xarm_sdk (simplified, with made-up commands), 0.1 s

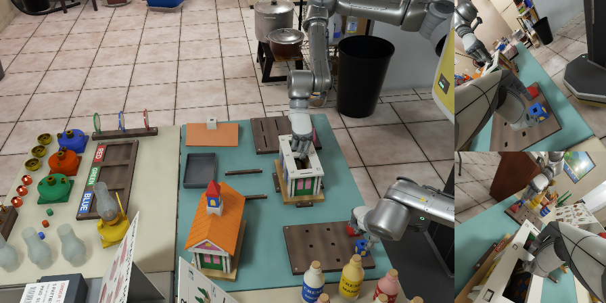R 579 -6 133, 11 1 -99, 1 100 1, 7, tips 16 35 134, 17 69 135, 7 48 68, -12 47 60. L 460 322 78, 0 0 -100, 0 100 0, 22, tips 14 -24 134, 16 -77 135, 7 -47 80, -11 -44 71. Base. Camera 843 1014 1008, -2 -77 -64, -100 6 -5
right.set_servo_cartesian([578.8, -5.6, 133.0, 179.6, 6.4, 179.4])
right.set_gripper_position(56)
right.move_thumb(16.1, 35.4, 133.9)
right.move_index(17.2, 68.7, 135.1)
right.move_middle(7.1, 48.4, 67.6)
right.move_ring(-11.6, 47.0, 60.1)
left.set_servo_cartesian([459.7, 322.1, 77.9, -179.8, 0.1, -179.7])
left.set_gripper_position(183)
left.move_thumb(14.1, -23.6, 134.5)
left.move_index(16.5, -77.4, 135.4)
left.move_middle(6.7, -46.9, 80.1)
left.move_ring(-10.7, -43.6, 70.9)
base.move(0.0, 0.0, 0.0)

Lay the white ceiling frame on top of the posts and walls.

right.set_servo_cartesian([578.5, -6.1, 134.3, 179.6, 6.4, 179.5])
right.set_gripper_position(41)
right.move_middle(7.1, 48.4, 67.5)
right.move_ring(-11.6, 47.1, 60.2)
left.set_servo_cartesian([459.8, 322.0, 77.9, -179.8, 0.2, -179.7])
left.set_gripper_position(184)
left.move_thumb(14.7, -24.2, 134.5)
left.move_index(16.6, -77.0, 135.5)
left.move_middle(7.1, -47.2, 80.3)
left.move_ring(-10.7, -43.6, 71.0)
base.move(0.0, 0.1, 0.0)
